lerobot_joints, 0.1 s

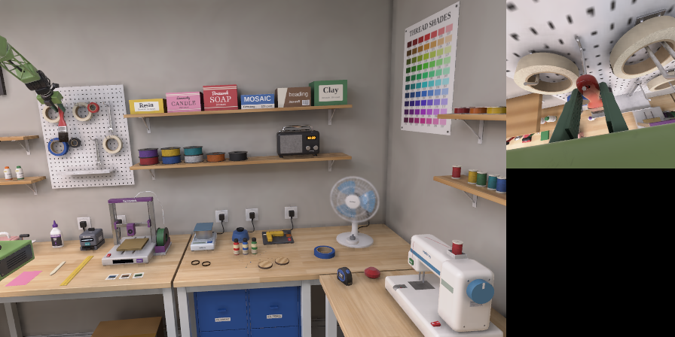R joints -11 15 95 -17 22 21, 901 143 837, 76 4 -64, 6 -100 0, 30. Torso joints 926. Base. Camera -908 -1020 782, 98 3 -18, 2 -100 -4
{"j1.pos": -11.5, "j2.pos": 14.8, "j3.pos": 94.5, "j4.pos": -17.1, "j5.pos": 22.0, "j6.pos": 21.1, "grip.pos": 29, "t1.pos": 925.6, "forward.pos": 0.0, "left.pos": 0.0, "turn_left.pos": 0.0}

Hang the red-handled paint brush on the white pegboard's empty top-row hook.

{"j1.pos": -11.5, "j2.pos": 14.8, "j3.pos": 96.2, "j4.pos": -23.9, "j5.pos": 16.9, "j6.pos": 27.7, "grip.pos": 1, "t1.pos": 925.6, "forward.pos": 0.0, "left.pos": 0.0, "turn_left.pos": 0.0}
